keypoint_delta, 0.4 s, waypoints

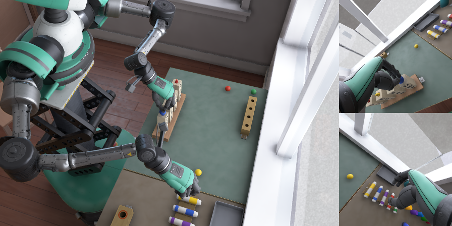R 46 966 487, 0 100 0, 95 0 -30, 41, tips 16 19 124, 24 75 125, 6 75 125, -10 41 66, -21 39 59. L -15 994 830, 0 100 0, -95 0 31, 0, tips 15 -40 124, 24 -50 125, 6 -52 125, -10 -40 63, -21 -40 57. Base. Camera 1157, 1 78 63, 100 -1 0

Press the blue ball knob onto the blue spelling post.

R500499500495500502504500499t500500500i500500500r500500500l500500500 L500498501470501509529501490t501516501i500481500m500482501r500500502l500500501 B500500500
